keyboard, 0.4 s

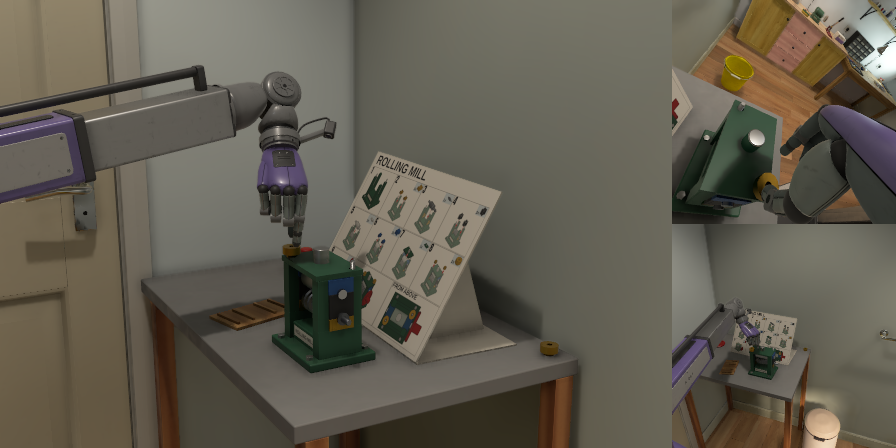R -67 366 1381, 0 100 0, 14 0 -99, 21, tips 15 20 122, 15 75 123, 6 36 87, -8 31 78, -18 32 70. Base. Camera 555, 0 25 97, 100 1 0

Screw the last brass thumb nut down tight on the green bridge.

> d27 s78 e6 x1
